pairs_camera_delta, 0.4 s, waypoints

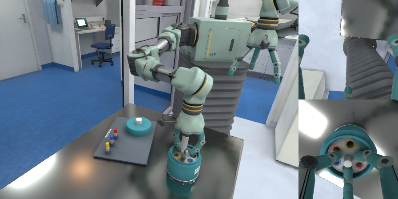R 120 173 643, -5 92 38, 39 -33 86, 26, tips 0 -21 147, 18 10 146, -18 10 146. L 371 -97 698, -5 89 45, -99 1 -13, 142, tips 0 82 147, 71 -41 147, -71 -41 147. Base. Camera 517, 5 -89 -45

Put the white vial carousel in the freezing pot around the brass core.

R: position x=-25 y=-33 z=-10 rotation rx=+0.3 ry=-0.1 rz=+0.0 grip=+17 thumb thumb_x=+0 thumb_y=-7 thumb_z=-1 index index_x=+9 index_y=+5 index_z=+1 middle middle_x=-6 middle_y=+4 middle_z=+0 | L: position x=+0 y=+0 z=+0 rotation rx=-0.1 ry=+0.0 rz=+0.0 | base forward=+0 left=+0 turn_left=+0.0
